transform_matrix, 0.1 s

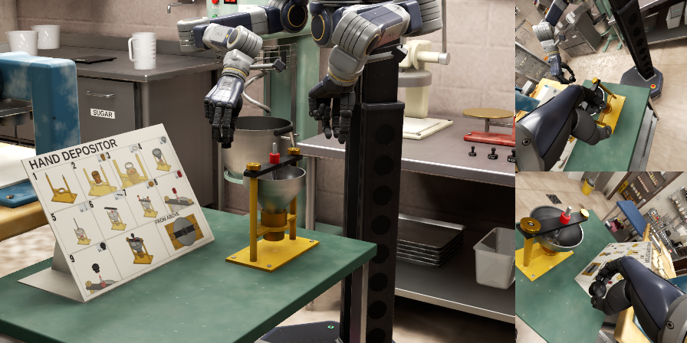R 368 257 1015, 8 -5 -100, 56 83 0, 30, tips 15 25 124, 24 69 125, 6 70 125, -10 43 56, -22 42 51. L 214 591 1082, 0 0 -100, -3 100 0, 33, tips 15 -23 124, 24 -71 125, 6 -71 125, -10 -40 66, -21 -39 59. Base. Camera 764 2041 1419, -25 -93 -26, -97 26 0
right matrix: -0.822 0.564 0.077 0.368 0.562 0.825 -0.051 0.257 -0.092 0.001 -0.996 1.015; gripper: 0.030; thumb: 0.015 0.025 0.124; index: 0.024 0.069 0.125; middle: 0.006 0.070 0.125; ring: -0.010 0.043 0.056; little: -0.022 0.042 0.051
left matrix: -1.000 -0.027 -0.003 0.214 -0.027 1.000 -0.004 0.591 0.003 -0.004 -1.000 1.082; gripper: 0.033; thumb: 0.015 -0.023 0.124; index: 0.024 -0.071 0.125; middle: 0.006 -0.071 0.125; ring: -0.010 -0.040 0.066; little: -0.021 -0.039 0.059
base: 0.000 0.000 0.000

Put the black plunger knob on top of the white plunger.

right matrix: -0.822 0.564 0.075 0.345 0.562 0.826 -0.050 0.291 -0.090 0.001 -0.996 1.048; gripper: 0.015; thumb: 0.016 0.035 0.122; index: 0.023 0.064 0.124; middle: 0.006 0.065 0.124
left matrix: -1.000 -0.027 -0.003 0.214 -0.027 1.000 -0.004 0.590 0.003 -0.003 -1.000 1.082; gripper: 0.034
